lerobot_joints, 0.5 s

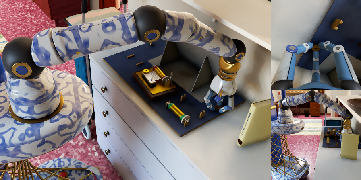R joints 6 70 13 52 -14 58 -105, 685 -6 23, 1 0 -100, -35 94 0, 18, tips 0 -18 145, 15 8 145, -14 8 145. Torso joints 443. Base. Camera 175 -707 801, 20 73 -66, 97 -24 3
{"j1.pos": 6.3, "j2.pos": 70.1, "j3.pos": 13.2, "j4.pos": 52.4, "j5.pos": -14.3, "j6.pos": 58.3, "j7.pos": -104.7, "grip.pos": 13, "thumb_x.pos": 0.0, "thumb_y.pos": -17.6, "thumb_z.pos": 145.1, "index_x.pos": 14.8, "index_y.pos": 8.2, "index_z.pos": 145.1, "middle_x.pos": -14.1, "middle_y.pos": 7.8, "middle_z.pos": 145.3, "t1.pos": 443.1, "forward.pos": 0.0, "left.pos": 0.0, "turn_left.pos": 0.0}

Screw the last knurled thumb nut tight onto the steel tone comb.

{"j1.pos": 6.5, "j2.pos": 67.9, "j3.pos": 13.3, "j4.pos": 56.4, "j5.pos": -14.5, "j6.pos": 56.5, "j7.pos": -104.7, "grip.pos": 1, "thumb_x.pos": 0.0, "thumb_y.pos": -7.8, "thumb_z.pos": 141.5, "index_x.pos": 2.0, "index_y.pos": 1.2, "index_z.pos": 138.7, "middle_x.pos": -1.4, "middle_y.pos": 0.8, "middle_z.pos": 139.0, "t1.pos": 443.2, "forward.pos": 0.0, "left.pos": 0.0, "turn_left.pos": 0.0}
